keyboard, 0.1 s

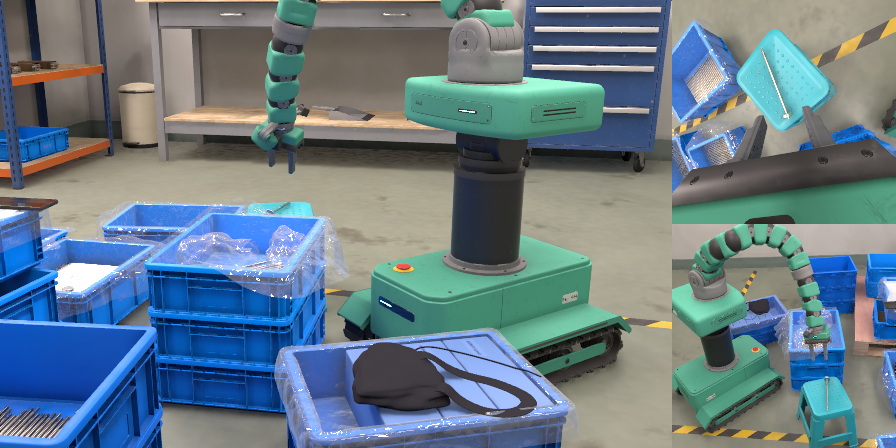R -146 397 1963, -4 91 42, 89 22 -40, 51. Camera 812, 0 28 96, 100 0 0

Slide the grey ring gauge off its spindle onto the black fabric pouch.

> a7 f9 w1 q3 l3
